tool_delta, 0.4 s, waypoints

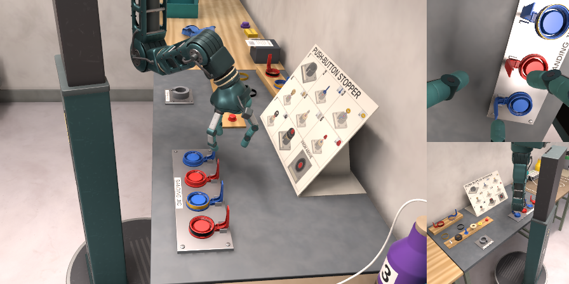R 63 556 874, -3 100 -3, -99 -2 16, 74, tips 0 -45 152, 39 23 152, -39 23 152. Base. Camera 1486, 3 54 84, 100 -5 0

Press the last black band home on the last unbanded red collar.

R375484501501497448501i501501500m499500500 B500500500
